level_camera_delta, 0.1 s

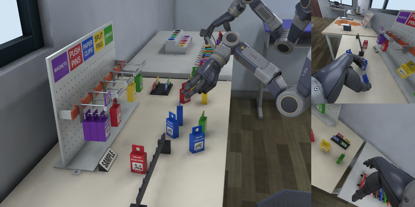R 286 406 1631, 0 100 0, -98 0 22, 96, tips 15 -12 123, 21 106 124, 4 106 125, -13 107 122, -28 104 102. L 95 455 1156, -71 70 6, 9 0 100, 59, tips 14 -9 125, 24 -83 125, 7 -84 126, -10 -40 66, -22 -39 59. Base. Camera 1388, -1 40 92, 100 3 0

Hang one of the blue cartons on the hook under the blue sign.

R500500500500500500500t500500500 L523511495500498500499t500500500i500500500m500500500r500500500l501500500 B500500500
